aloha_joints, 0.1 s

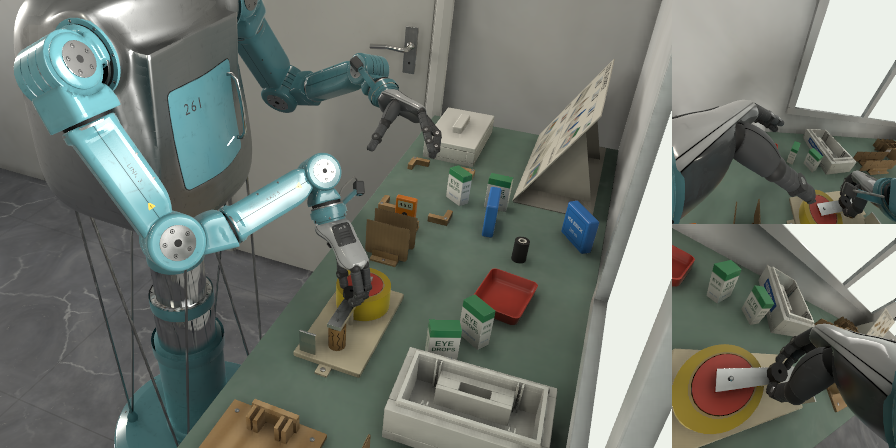R joints 31 4 -56 92 -12 -106 89, 440 -65 93, 0 1 -100, 76 -65 0, 32, tips 15 23 124, 24 70 125, 6 70 125. L joints 4 33 -3 124 58 -52 45, 450 162 282, 15 -83 -53, -99 -12 -10, 96, tips 15 12 123, 21 -106 124, 4 -106 125. Torso joints 426. Base. Camera 759 -916 846, -32 77 -56, 92 39 2
[0.077, 0.567, -0.047, 2.166, 1.014, -0.916, 0.794, 1.00, 0.015, 0.012, 0.123, 0.021, -0.106, 0.124, 0.004, -0.106, 0.125, 0.545, 0.076, -0.980, 1.603, -0.207, -1.852, 1.560, 0.34, 0.015, 0.023, 0.124, 0.024, 0.070, 0.125, 0.006, 0.070, 0.125, 0.426, 0.000, 0.000, 0.000]

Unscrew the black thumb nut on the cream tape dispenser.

[0.077, 0.567, -0.047, 2.166, 1.013, -0.917, 0.794, 1.00, 0.015, 0.012, 0.123, 0.021, -0.106, 0.124, 0.004, -0.106, 0.125, 0.546, 0.075, -0.982, 1.599, -0.207, -1.851, 1.557, 0.32, 0.015, 0.025, 0.124, 0.024, 0.067, 0.125, 0.006, 0.068, 0.125, 0.426, 0.000, 0.000, 0.000]
